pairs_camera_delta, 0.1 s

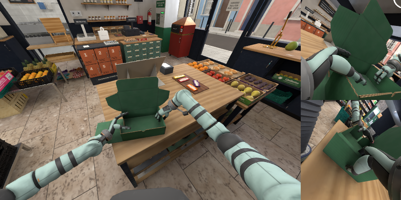R 70 128 640, -9 75 65, -98 5 -19, 4, tips 14 34 102, 17 51 104, 3 51 104. L -131 121 585, 95 -12 29, 27 78 -56, 81, tips 17 8 103, 18 -89 104, 5 -90 106. Base. Camera 1418, 0 -74 -67

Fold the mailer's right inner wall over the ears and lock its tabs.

R: position x=-1 y=+3 z=+4 rotation rx=-0.1 ry=+0.0 rz=+0.0 grip=-4 thumb thumb_x=+1 thumb_y=+17 thumb_z=-7 index index_x=+0 index_y=-12 index_z=-4 middle middle_x=+1 middle_y=-7 middle_z=-3 | L: position x=+1 y=+6 z=+4 rotation rx=+0.3 ry=+0.5 rz=-1.0 thumb thumb_x=-6 thumb_y=+3 thumb_z=-2 index index_x=+0 index_y=+0 index_z=+0 middle middle_x=-4 middle_y=+2 middle_z=+0 | base forward=+0 left=+0 turn_left=+0.0
